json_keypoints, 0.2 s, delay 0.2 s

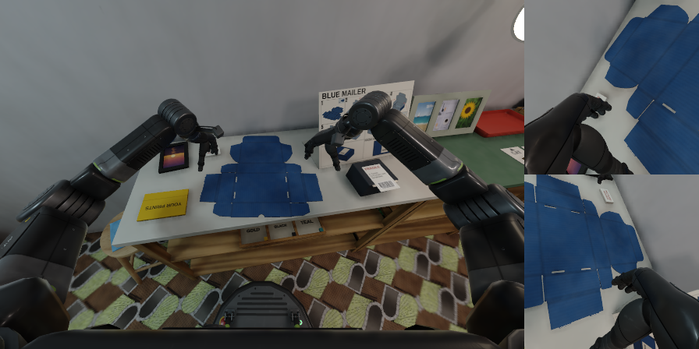R 505 -202 955, -9 -19 -98, 69 69 -20, 96, tips 15 -11 123, 21 104 125, 4 105 125, -13 105 122, -28 104 103. L 548 201 920, -19 12 -98, -95 23 21, 96, tips 15 11 123, 21 -104 125, 4 -105 125, -13 -106 122, -28 -104 103. Base. Head 0 48. Camera 89 0 1384, 64 0 -77, 0 -100 0
{"right": {"points": [516.6, -179.1, 1072.4, 465.1, -242.3, 966.9, 545.4, -162.0, 943.4], "thumb": [15.1, -10.9, 123.4], "index": [21.0, 104.1, 124.7], "middle": [4.0, 105.2, 125.3], "ring": [-12.5, 105.3, 121.7], "little": [-28.1, 103.8, 102.6]}, "left": {"points": [570.3, 187.3, 1037.4, 492.8, 214.6, 932.5, 603.2, 188.3, 908.3], "thumb": [15.1, 10.8, 123.4], "index": [21.0, -104.1, 124.7], "middle": [4.0, -105.1, 125.3], "ring": [-12.5, -105.5, 121.6], "little": [-28.2, -103.7, 102.6]}, "base": [0.0, 0.0, 0.000], "head": [0.002, 0.839]}

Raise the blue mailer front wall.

{"right": {"points": [535.9, -178.8, 1052.0, 495.9, -231.4, 943.7, 553.0, -174.3, 926.4], "thumb": [15.2, 9.3, 124.4], "index": [21.0, 84.4, 125.6], "middle": [4.0, 84.4, 125.3], "ring": [-12.5, 84.5, 121.7], "little": [-27.1, 91.0, 108.9]}, "left": {"points": [562.3, 188.3, 1023.6, 500.7, 211.8, 915.1, 579.2, 193.0, 897.9], "thumb": [15.2, -9.3, 124.4], "index": [21.0, -84.3, 125.6], "middle": [4.1, -84.3, 125.3], "ring": [-12.5, -84.7, 121.6], "little": [-27.1, -90.9, 109.0]}, "head": [0.003, 0.838]}
